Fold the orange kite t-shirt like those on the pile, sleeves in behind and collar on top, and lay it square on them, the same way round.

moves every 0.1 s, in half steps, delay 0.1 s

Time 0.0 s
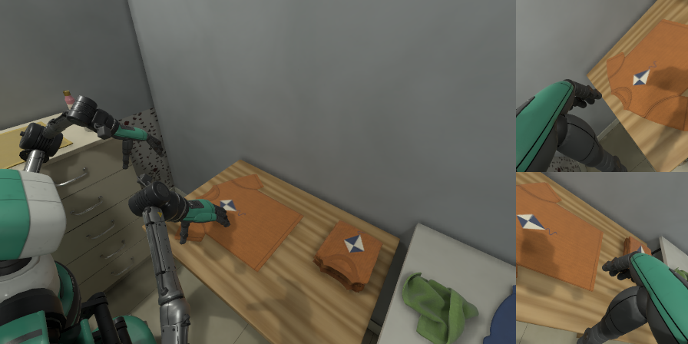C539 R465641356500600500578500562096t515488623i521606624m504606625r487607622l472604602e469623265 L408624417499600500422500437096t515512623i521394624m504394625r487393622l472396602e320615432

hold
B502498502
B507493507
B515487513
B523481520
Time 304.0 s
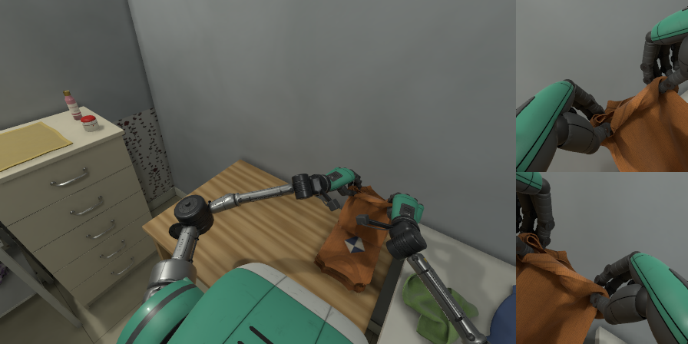C539 R609641375531575558540434564000t521545622i526560627m505556625r488551622l473552610e607643252 L585641395564574520435566461000t517456621i517439626m504442625r487448622l472446610e456643370

R502500501
Re501492498
hold
hold
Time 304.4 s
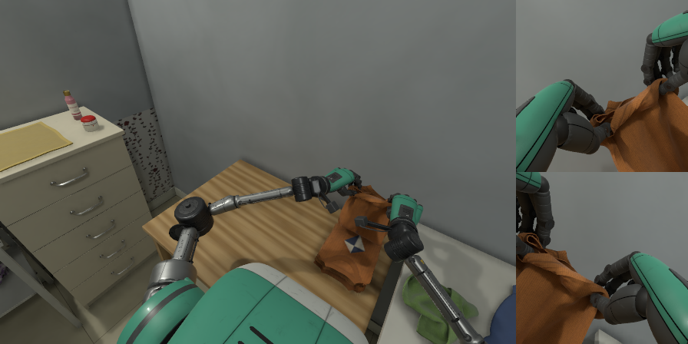C539 R610641375532574558539433563000t521545622i526560627m505556625r488551622l473552610e607643251 L585641395565573520436567462000t517456621i517439626m504442625r487448622l472446610e456644370

hold
hold
hold
hold
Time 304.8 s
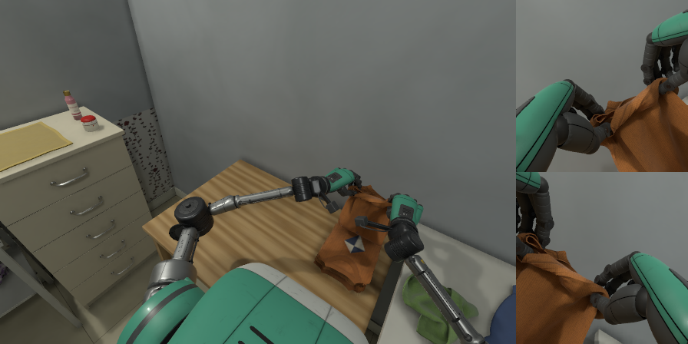C539 R610641375532574558539433563000t521545622i526560627m505556625r488551622l473552610e607643251 L585641395565574520436567462000t517456621i517439626m504442625r487448622l472446610e456644370

hold
hold
hold
hold
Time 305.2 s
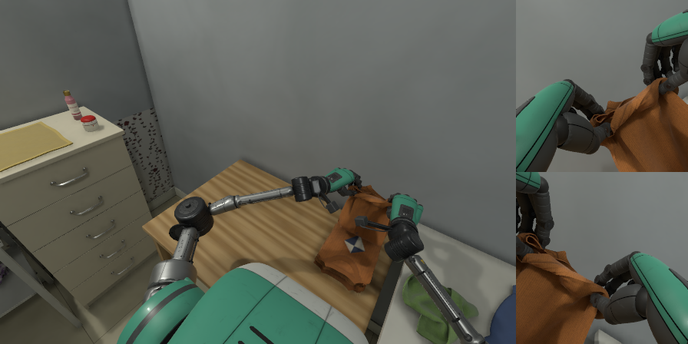C539 R610641375532574558539433563000t521545622i526560627m505556625r488551622l473552610e607643251 L585641395565574520436567462000t517456621i517439626m504442625r487448622l472446610e456644370

hold
hold
hold
hold
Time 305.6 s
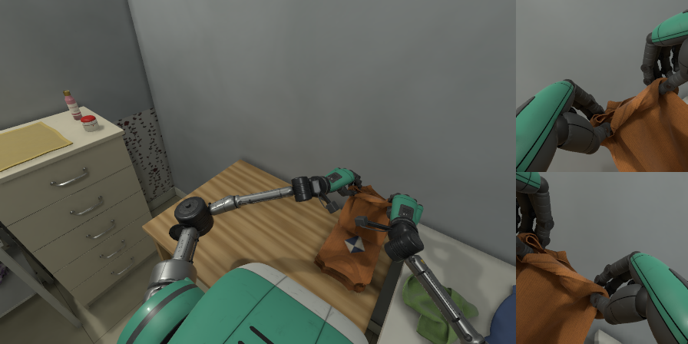C539 R610641375532574558539433563000t521545622i526560627m505556625r488551622l473552610e607643251 L585641395565574520436567462000t517456621i517439626m504442625r487448622l472446610e456644370

R502498501 L502498501
R510500510501502498500 L510500510501500498500e507492499
R518502521 L518502521e519492499
R519504527503500499500 L521502528501500498500
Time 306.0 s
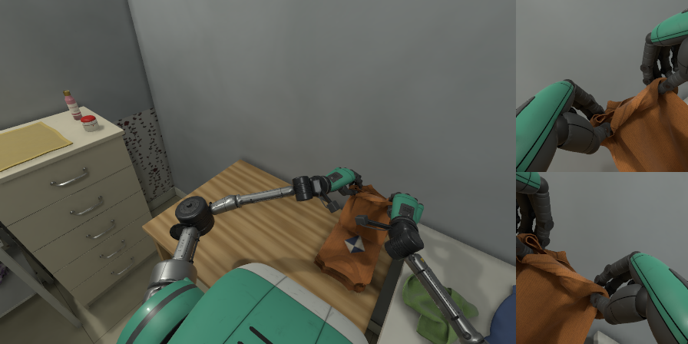C539 R611641377533574558539433563000t521545622i526561627m505556625r488551622l473552610e607643252 L586642397565573521436567462000t517456621i517439626m504442625r487448622l472446610e456643370

R520504525503500499500 L519502527501500498500
R518504521 L518502521502500497500
R517502519504502497500 L516502520
R514504517 L515504518502498497500
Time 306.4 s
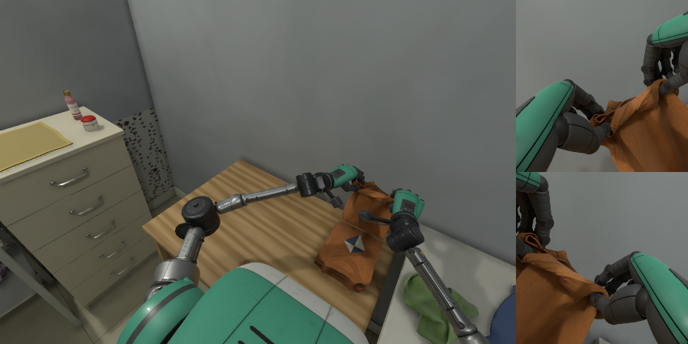C539 R616643383534573560539431561000t521545622i526561627m505556625r488551622l473552610e605644257 L591643402566572521437568463000t517456621i517439626m504442625r487448622l472446610e462643370

R512506516 L512506516
R509506512503500499500 L509506512502500497500
R509506509504500497500 L508506511
R506506506 L505506507501500498500
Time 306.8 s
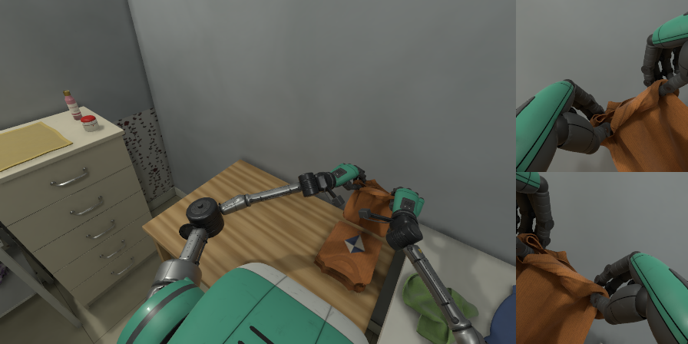C539 R618644385535572560539430560000t521545622i526561627m505556625r488551622l473552610e604644258 L593644405567571522439570464000t517456621i517439626m504442625r487448622l472446610e464644369

R503506504503502499500 L503508504501500498500
R500508500 L500508500
R498510499501504498500 L498508499501500498500
R497510496 L497510496
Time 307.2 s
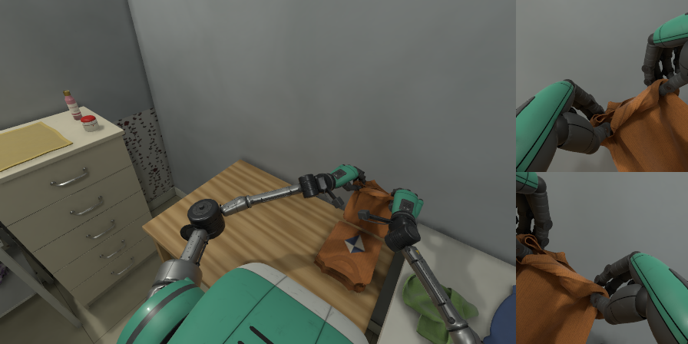C539 R619646386537570561539429559000t521545622i526561627m505556625r488551622l473552610e603646259 L594646406568570522439571464000t517456621i517439626m504442625r487448622l472446610e465645369

R495512497501502498500 L496514495501500498500
R496514495501504498500 L496514495
R494514494501504498500 L496512495
R493512492 L494512494501500498500
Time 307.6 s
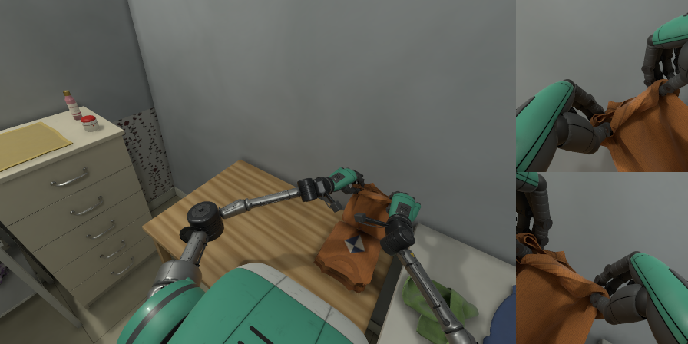C539 R618649385538570560540428557000t521545622i526561627m505556625r488551622l473552610e603648259 L593649405568569523440571464000t517456621i517439626m504442625r487448622l472446610e464648369

R493510492499502497500 L493510492
R492508489 L491508488
R490508485500502500500e506498490 L487506486
R484506480 L483504481
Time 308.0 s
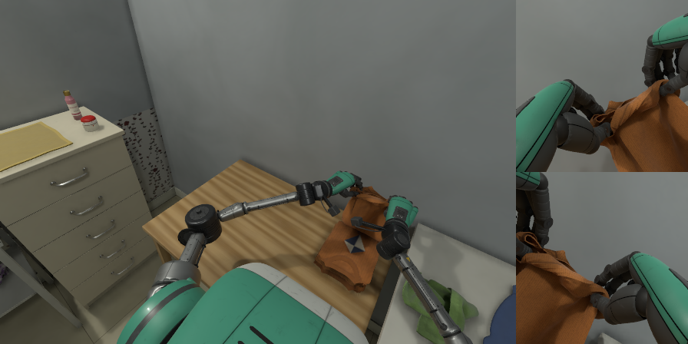C539 R616652383540569560540428557000t521545622i526561627m505556625r488551622l473552610e604649257 L591651403569569523440572465000t517456621i517439626m504442625r487448622l472446610e461651369

R480502478 L480506478
R478504474 L478504474e475506500
R477504471 L477506471e472506501
R477506471 L477504471
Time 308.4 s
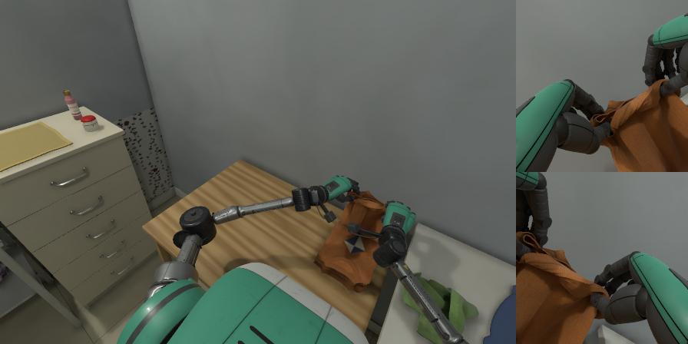C539 R611652378540569560540428557000t521545622i526561627m505556625r488551622l473552610e606650253 L587652398569568523440572465000t517456621i517439626m504442625r487448622l472446610e456653369

R479508472 L477508471
R480508475 L480508475
R481510476 L479510477
R480510478 L480512478
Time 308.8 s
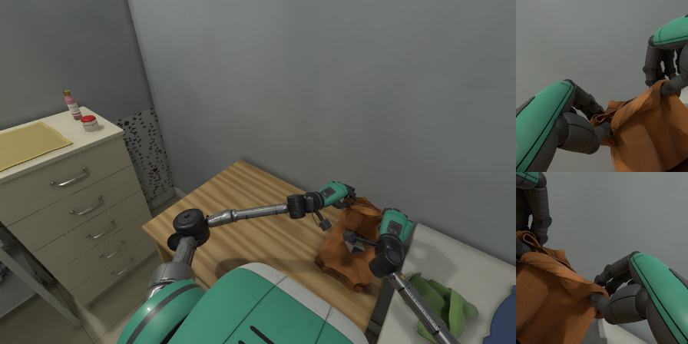C539 R607654372540569560540428557000t521545622i526561627m505556625r488551622l473552610e607652249 L582654392569569523440572465000t517456621i517439626m504442625r487448622l472446610e451656369

R480512478 L480514478
R480514478 L480516478
R482516479e504502484 L481516476
R483518477 L483516477
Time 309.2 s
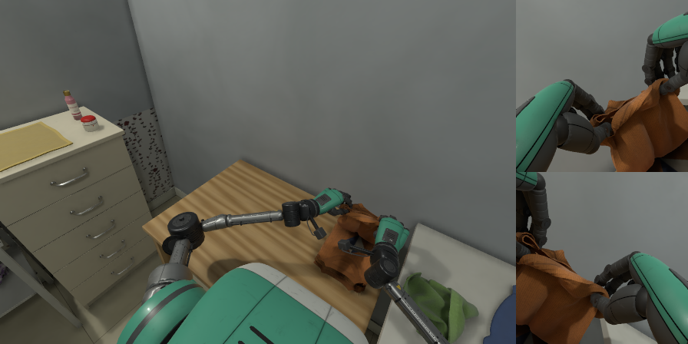C539 R603657368540569560540428557000t521545622i526561627m505556625r488551622l473552610e607654247 L579657388569569523440572465000t517456621i517439626m504442625r487448622l472446610e448658368

R483518477 L484516480
R487512486 L489512487
hold
hold
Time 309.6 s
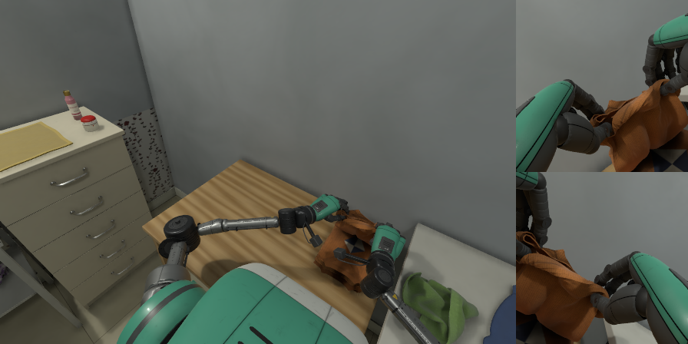C539 R601660364540569560540428557000t520545622i526561627m505556625r488551622l473552610e608655244 L576660384569569523440572465000t517456621i517439626m504442625r487448622l472446610e444661367

hold
R500500500
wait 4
R493508492 L491508491
R486516483 L485516482501500498500
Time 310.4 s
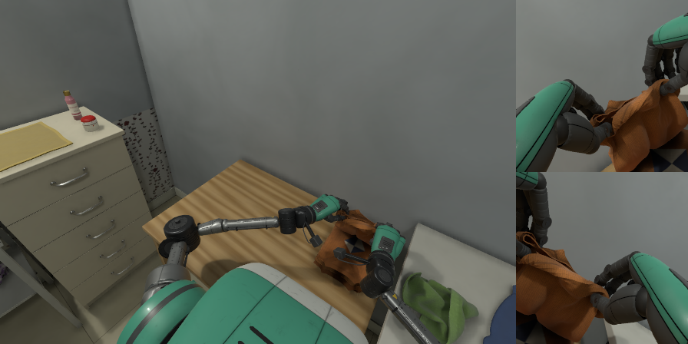C539 R601660364540569560540428557000t520545622i526561627m505556625r488551622l473552610e608655244 L576660384569569523440572465000t517456621i517439626m504442625r487448622l472446610e444661367

R484520480501500498500 L483520481
R484520480 L485520482502500497500
R486522481 L485522482e483512493
R486522483 L486522483501500498500
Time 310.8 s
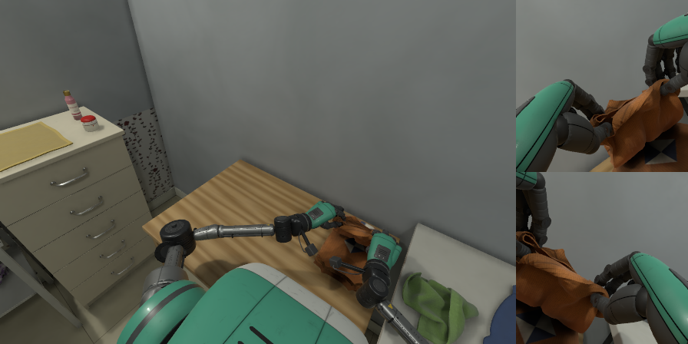C539 R597666360540569560539428557000t520545622i526561627m505556625r488551622l473552610e608658241 L572666380570567524442573465000t517456621i517439626m504442625r487448622l472446610e440665365

R485520485503500499500 L486520483501500498500
R487522486 L487520486
R489522487 L489520487501500498500
R492520486500502500500e500504496 L489520487
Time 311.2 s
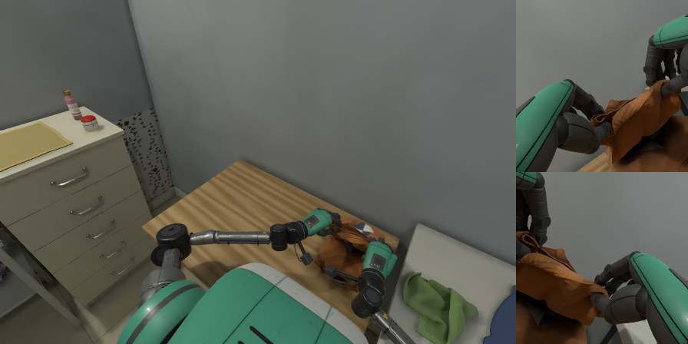C539 R595670357540568561539427556000t520545622i526561627m505556625r488551622l473552610e608660239 L570669377571566524442574466000t517456621i517439626m504442625r487448622l472446610e438667364

R492520486e500504496 L489522487501500498500
R491520488499502497500e497506496 L491522488
R490522490 L492520489501500498500
R490520490501502498500 L492520489502500497500
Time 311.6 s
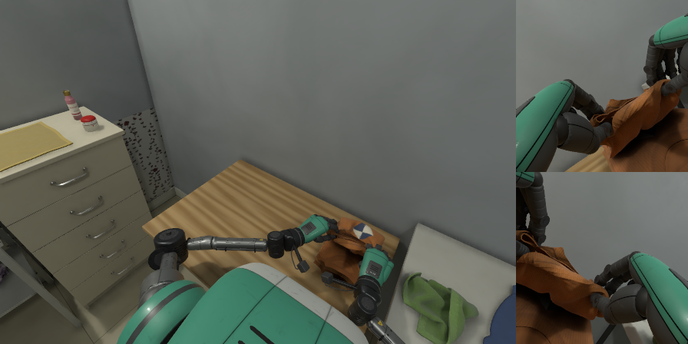C539 R593675354542568560539426555000t520545622i526561627m505556625r488551622l473552610e608662238 L568675374572565525443575466000t517456621i517439626m504442625r487448622l472446610e435671362

R491522491 L491522491
R493520492501502498500 L491522491
R493520492 L492520493501500498500
R493520492500502500500 L494518494
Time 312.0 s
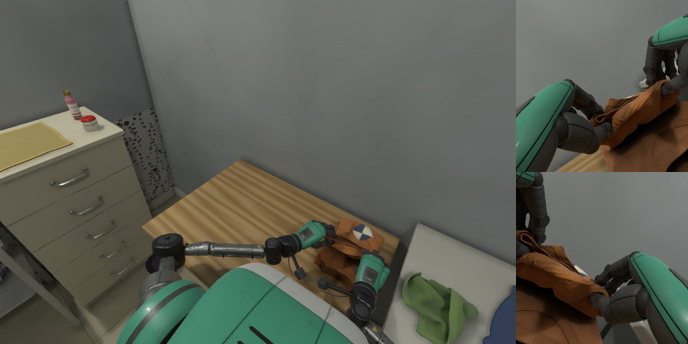C539 R591679352543567560539426554000t520545622i526561627m505556625r488551622l473552610e607664238 L566679372572564525444576467000t517455621i517439626m504442625r487448622l472446610e433673360

R496512495 L497512496
hold
hold
hold
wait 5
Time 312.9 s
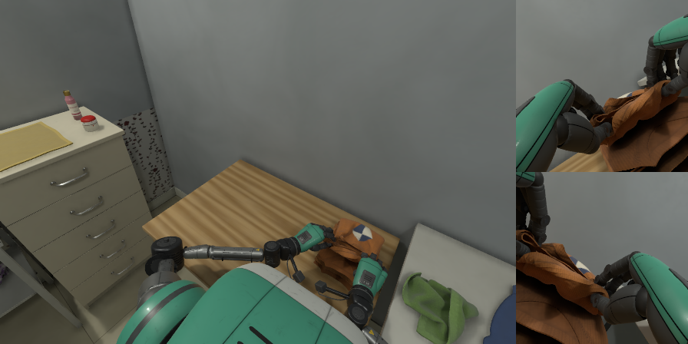C539 R590681352544567560539426554000t520545622i526561627m505556625r488551622l473552610e607665237 L566681372573564525444576467000t517455621i517439626m504442625r487448622l472446610e432675359

hold
hold
hold
L498500499
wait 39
R499504497496500503500 L499502497498500503500
R497506496495498504500 L497506496496500507500
R497508496494496506500 L497508496496500507500
R497508496493496508500 L497508496496500507500
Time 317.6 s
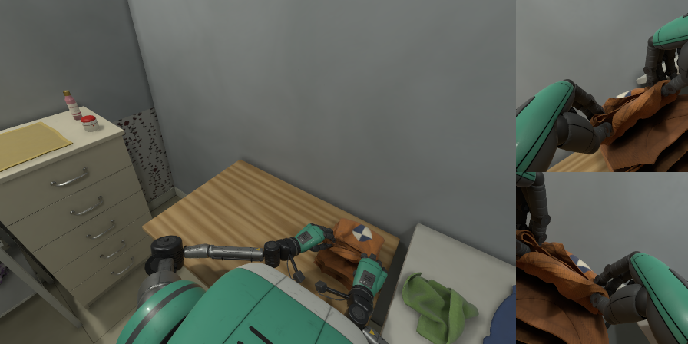C539 R590682351542569559540428556000t520545622i526561627m505556625r488551622l473552610e607665237 L565682371571566524442574466000t517456621i517439626m504442625r487448622l472446610e432674359

R497506496492498507500 L497506496495500509500
R497502496492498507500 L496504495495500509500
R497500496492496507500 L497500496495500509500
R497500496494496506500 L497498496494500510500t502477488i503521492m500510496
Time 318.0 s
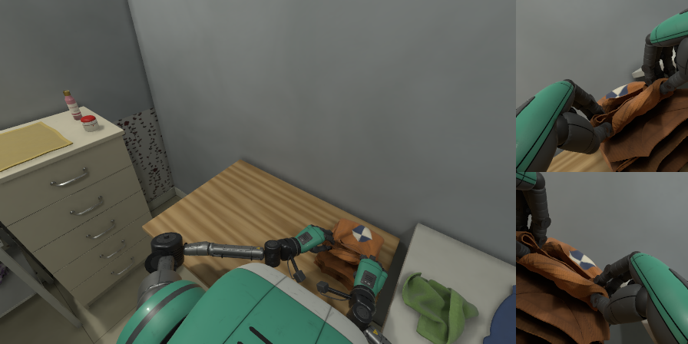C539 R589683350537575555543433561000t520545622i526560627m505556625r488551622l473552610e607664236 L565683370567571522438570464000t517456621i517439626m504442625r487448622l472446610e433671361

R497500498494496506500t498520491i494481493m500492497r500501500l500502500e505486496 L497498496494500510500t501482492i503518494m500508497
R497498498493496508500t496504499i495490497m499498499r500505500l500505500 L497498496495500509500t500484493i502516494
R497498498493494508500t495492502i497497499m499502500r500508500l500506500 L497498496495500509500t498489496i500512496m501506498r500499500l500498500
R497500498492494507500t496491502i498497499l500505499 L497498498494500510500t497500500i500505498m501501499r500495500l500495500
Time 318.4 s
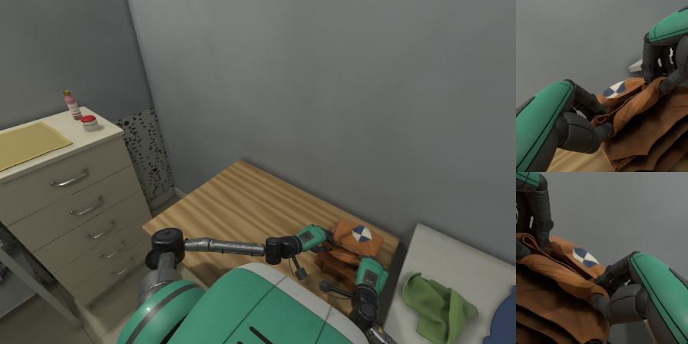C539 R589683350531579553544439565000t518543623i523560627m504556625r488554621l473555610e608662235 L564683370562576519433563461000t519457622i521440626m503443625r487448622l472446610e434668362

R498498499492496507500t496489502i498500499m500505500r500506500l500506500 L497498498494500510500t497509502i500500499m500497500r500492499
R498498499494496506500t498493501i498500499m501503500r500502500l500504500 L497498496495500509500t496508502m500498500l500494500
R498498499494496506500t499495500i499504499m501505500r500504500l500506500 L497498496495500509500t497511501i500496500m500494500r500493500l500493500
R498498499493496508500t501500499i500502500m500501500r500502500l500502500 L497498496494500510500t499505500i500497500m500498500r500497500l500495500e506480510
